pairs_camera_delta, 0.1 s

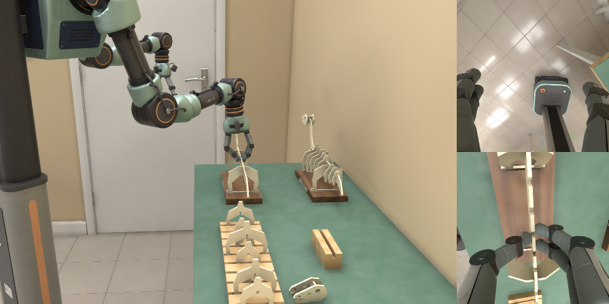R 41 16 1425, 13 94 31, 99 -14 2, 2, tips 0 -9 145, 12 9 147, -12 9 146. L -279 -236 1806, -1 95 30, 76 20 -62, 126, tips 0 75 145, 12 -74 147, -12 -74 147. Base. Camera 568, 1 -95 -30

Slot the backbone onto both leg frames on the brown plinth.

R: position x=+0 y=-13 z=-6 rotation rx=-0.1 ry=-0.3 rz=+0.0 grip=+7 thumb thumb_x=+0 thumb_y=-4 thumb_z=+0 index index_x=+0 index_y=+5 index_z=+0 middle middle_x=+0 middle_y=+5 middle_z=+0 | L: position x=+0 y=+0 z=+0 rotation rx=+0.1 ry=+0.0 rz=+0.0 | base forward=+0 left=+0 turn_left=+0.0
